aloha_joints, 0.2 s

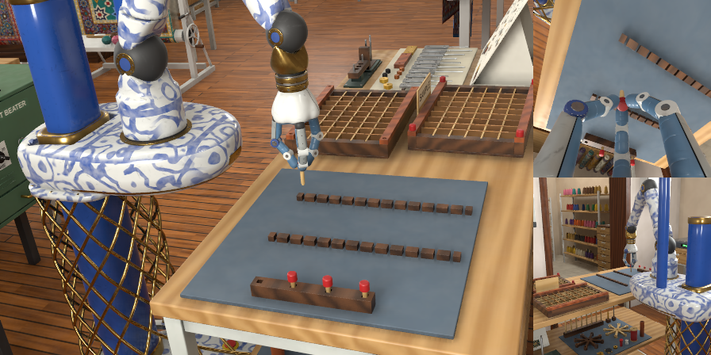R joints 6 20 -5 124 2 36 -12, 426 -70 133, 1 -1 -100, 100 0 1, 9, tips 0 -12 146, 12 7 146, -10 5 146. Torso joints 579. Base. Camera 871 -1140 671, -39 81 -44, 92 38 -12
[0.100, 0.345, -0.093, 2.164, 0.034, 0.621, -0.216, 0.06, 0.000, -0.012, 0.146, 0.012, 0.007, 0.146, -0.010, 0.005, 0.146, 0.579, 0.000, 0.000, 0.000]

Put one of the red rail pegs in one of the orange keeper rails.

[-0.023, 0.317, -0.068, 2.210, 0.030, 0.603, -0.065, 0.00, 0.000, 0.002, 0.138, -0.006, -0.004, 0.133, 0.009, -0.005, 0.133, 0.579, 0.000, 0.000, 0.000]
